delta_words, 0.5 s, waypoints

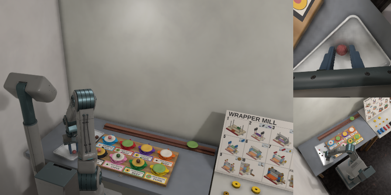R -406 1047 1273, 0 100 0, -91 0 -42, 30. Base. Camera 1071, 2 46 89, 100 -3 0

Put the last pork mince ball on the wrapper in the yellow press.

R right 1 up 9 close 10 B500500500
